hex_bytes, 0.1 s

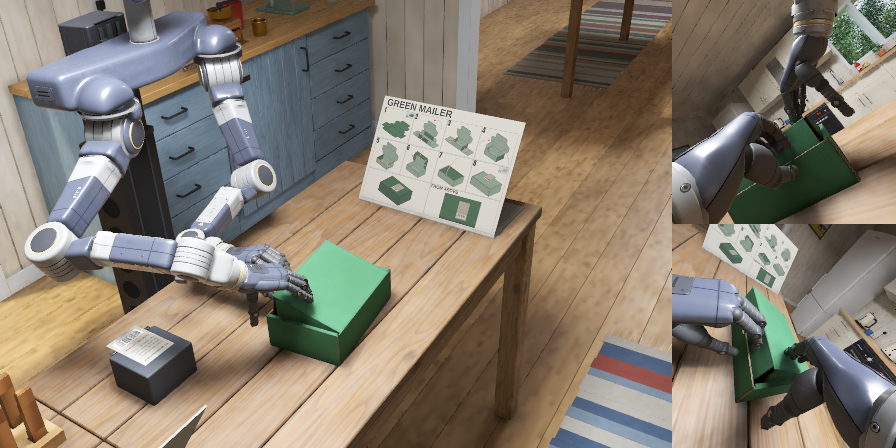R -164 847 1130, 19 98 10, 86 -22 46, 96, tips 15 -10 124, 21 103 125, 4 104 126, -13 105 122, -28 103 103. L -173 864 1215, 70 61 -37, -54 79 29, 26, tips 15 -23 126, 21 -64 125, 4 -64 125, -12 -61 122, -28 -63 109. Base. Camera 959, -3 50 86, 100 6 0

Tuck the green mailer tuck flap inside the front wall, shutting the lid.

8247DD81F7FF7FD7F80008008008008008008008008008008008008008008008007FE80D7B7800800800CB67FF7F27FF80281980B800800800800800800800800800800800800
